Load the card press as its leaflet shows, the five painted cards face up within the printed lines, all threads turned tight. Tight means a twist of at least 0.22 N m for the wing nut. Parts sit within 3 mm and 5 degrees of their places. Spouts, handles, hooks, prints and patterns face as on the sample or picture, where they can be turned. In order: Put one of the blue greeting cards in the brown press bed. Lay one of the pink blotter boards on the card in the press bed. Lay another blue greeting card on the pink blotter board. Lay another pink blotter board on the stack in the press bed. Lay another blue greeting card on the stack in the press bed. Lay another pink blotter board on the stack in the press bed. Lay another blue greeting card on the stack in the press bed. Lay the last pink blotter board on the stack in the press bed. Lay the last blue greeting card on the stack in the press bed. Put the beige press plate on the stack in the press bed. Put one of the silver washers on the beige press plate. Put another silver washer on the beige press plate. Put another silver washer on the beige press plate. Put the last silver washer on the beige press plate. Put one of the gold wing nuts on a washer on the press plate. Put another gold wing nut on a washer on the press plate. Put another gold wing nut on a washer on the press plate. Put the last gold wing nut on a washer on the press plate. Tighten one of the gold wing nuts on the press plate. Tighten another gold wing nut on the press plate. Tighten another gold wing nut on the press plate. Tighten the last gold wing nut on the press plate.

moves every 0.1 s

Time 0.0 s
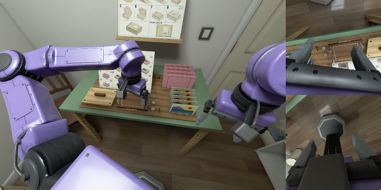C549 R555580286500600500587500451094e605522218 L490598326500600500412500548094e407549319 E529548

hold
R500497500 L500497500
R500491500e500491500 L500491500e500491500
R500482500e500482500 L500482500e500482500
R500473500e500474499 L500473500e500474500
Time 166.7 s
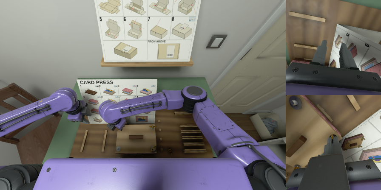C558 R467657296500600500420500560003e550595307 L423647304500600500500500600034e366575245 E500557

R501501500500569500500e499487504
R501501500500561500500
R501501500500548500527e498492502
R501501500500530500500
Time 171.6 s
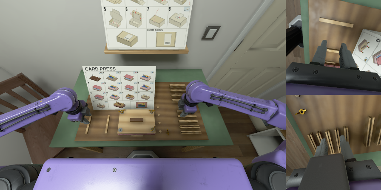C558 R557648315500600500500500600034e627579270 L423647304500600500500500600034e366575245 E500557

R498501497500505500490
R495504494500511500500
R489508489500522500500
R484511484500531500500
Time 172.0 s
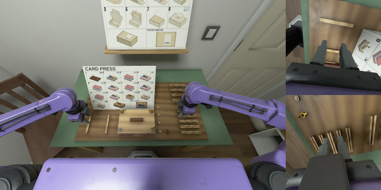C558 R556649313500600500511500599024e626579271 L423647304500600500500500600034e366575245 E500557

R480515481500539500500
R477517481500542500500e491509514
R476519481499544499500e489512517
R476521482499544499500
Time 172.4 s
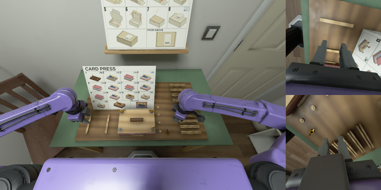C558 R549655307500600500554500584024e624582276 L423647304500600500500500600034e366575245 E500557

R478521481499545499500
R479520479500545500500
R482516475500544500500e492511509
R486512472501542501500e495511503
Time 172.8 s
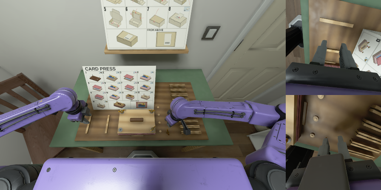C558 R541661300501600499588500547024e620585281 L423647304500600500500500600034e366575245 E500557

R491511473501535501500e497511499
R494512477502526501500
R497513485501515501500
R499511493
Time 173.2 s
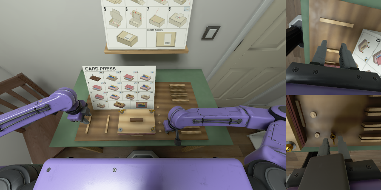C558 R539665293500600500599500515024e619588281 L423647304500600500500500600034e366575245 E500557

R500508498
R500504500500501500500
R500501500
hold
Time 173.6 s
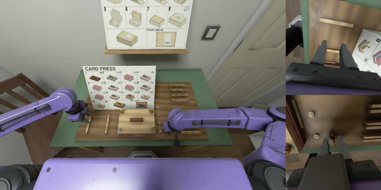C558 R539667292500600500599500513024e619589280 L423647304500600500500500600034e366575245 E500557

hold
R500502500500499500500
R499505501
R499510500
R500512500500499500500
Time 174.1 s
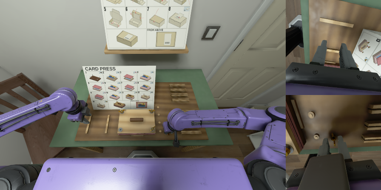C558 R539669292500600500599500514024e618590281 L423647304500600500500500600034e366575245 E500557

R500510500
R500507500500500500476
hold
hold
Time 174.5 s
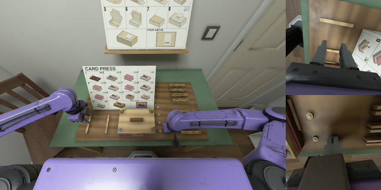C558 R539671292500600500599500514003e618591281 L423647304500600500500500600034e366575245 E500557

hold
R500500500
R500496500
R500491500
R498480501499499500500
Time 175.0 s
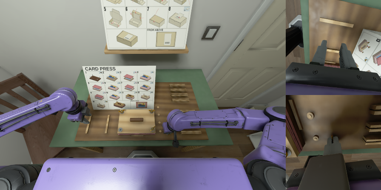C558 R539670292500600500599500514003e618590281 L423647304500600500500500600034e366575245 E500557

R494471502498498500500e499490505
R484461505497495499500e490487517
R471456507496492499500e478485530
R456453508496488499500e462483543
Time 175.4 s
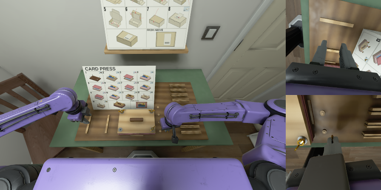C558 R532657294501600497598500520003e615586286 L423647304500600500500500600034e366575245 E500557

R444454507496484500500e451482548
R435462502499481501500e442487547
R430473498501479502500e435491543
R427488494503479503500e430500536
